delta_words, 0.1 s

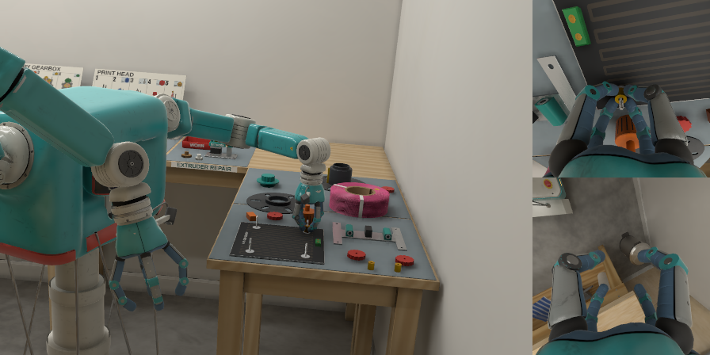R -147 456 869, 29 95 -13, 28 -21 -94, 62, tips 0 -38 123, 38 0 123, 0 38 123, -38 0 123. L 151 587 1572, 0 100 1, -85 1 -53, 15, tips 0 14 123, 14 0 123, 0 -15 123, -14 0 123. Base. Camera 1471, 2 28 96, 100 -6 0

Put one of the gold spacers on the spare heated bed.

R open 1t500500500i500500500m500500500r500500500 L right 0 open 10t500506500i506500500m500496500r493500500 B500500500
